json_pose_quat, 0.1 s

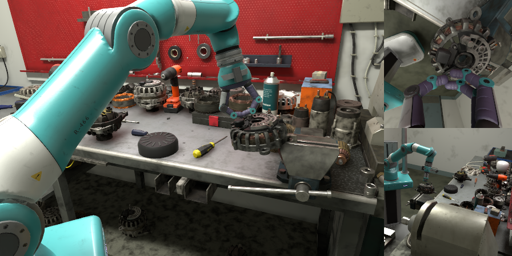R 523 188 193, 15 -25 -96, 95 -23 21, 0, tips 0 -7 109, 10 10 111, -10 1 107. Camera 202 -319 409, 33 87 -37, 93 -37 -5
{"arm": {"position": [0.523, 0.188, 0.193], "rotation": [0.145, 0.785, 0.602, -0.016], "gripper": 0.000, "thumb": [0.000, -0.007, 0.109], "index": [0.010, 0.010, 0.111], "middle": [-0.010, 0.001, 0.107]}}

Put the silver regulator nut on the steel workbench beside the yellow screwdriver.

{"arm": {"position": [0.518, 0.204, 0.206], "rotation": [0.144, 0.749, 0.647, 0.011], "thumb": [0.000, 0.002, 0.102], "index": [0.010, -0.003, 0.103], "middle": [-0.010, -0.001, 0.105]}}
